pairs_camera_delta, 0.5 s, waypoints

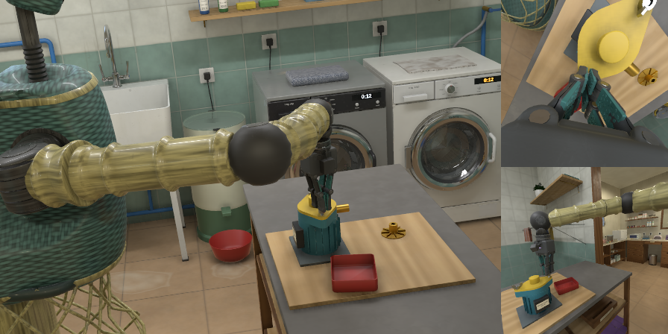R 181 90 1821, 9 93 36, 88 -24 40, 3. Camera 934, -9 -93 -36

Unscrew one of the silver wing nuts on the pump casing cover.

position x=+0 y=-6 z=-3 rotation rx=+1.2 ry=+11.9 rz=+4.6 grip=+26
